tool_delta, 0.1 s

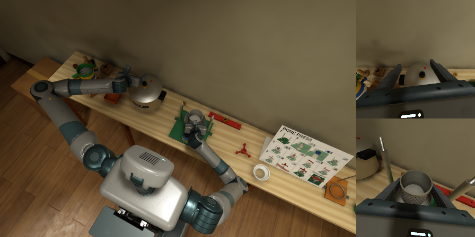R 175 1269 664, 9 50 86, 99 -1 -10, 97. L -200 1065 853, 23 57 79, 96 0 -27, 100. Base. Camera 1411, 4 89 45, 100 -5 0

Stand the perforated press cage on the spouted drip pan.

R500501500500500500518 L500500500500500500500 B500500500
